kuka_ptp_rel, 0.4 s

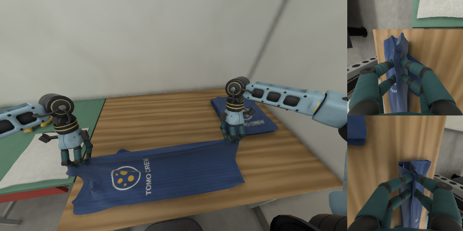R joints 100 60 -108 100 -74 97 37, 405 -297 126, -35 -1 -94, -94 -3 35, 1, tips 18 6 127, 19 24 130, -19 23 129, -19 6 126. L joints 103 63 -111 106 -74 95 42, 387 296 126, -34 0 -94, 94 3 -34, 0, tips 19 -5 128, 19 -21 130, -19 -19 129, -19 -2 127. Torso joints 674. Base. Camera 134 -12 576, 69 -10 -71, -14 -99 0

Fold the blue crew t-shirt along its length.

R: PTP_REL {A1 -2.11, A2 -2.83, A3 -0.28, A4 -4.62, A5 0.02, A6 -0.96, A7 -2.03}
R: GRIP(0.0)
L: PTP_REL {A1 -2.16, A2 -2.84, A3 -0.30, A4 -4.47, A5 -0.12, A6 -1.08, A7 -1.92}
L: GRIP(0.0)
